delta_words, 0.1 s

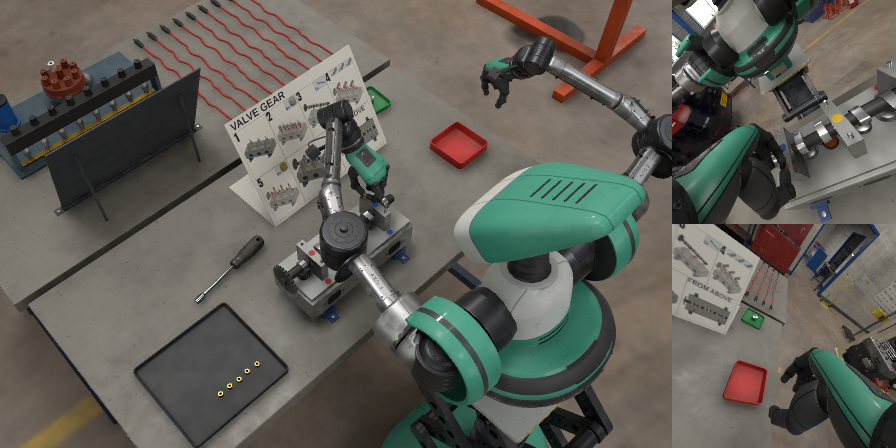R 365 1153 1266, 0 100 0, -43 1 90, 22, tips 15 21 124, 16 72 125, 6 44 74, -10 40 66, -21 39 60. L 50 1251 1032, 0 100 0, -77 0 64, 0, tips 18 -34 105, 19 -56 107, 6 -43 72, -10 -40 64, -21 -39 58. Base. Camera 1404, -1 80 61, 100 2 0

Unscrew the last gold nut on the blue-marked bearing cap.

R left 1t500500500i500500500m500500500r500500500l500500500 L left 1 tipaway 0 close 1t500498500i500503499m500500497r500500497l501500499 B500500500
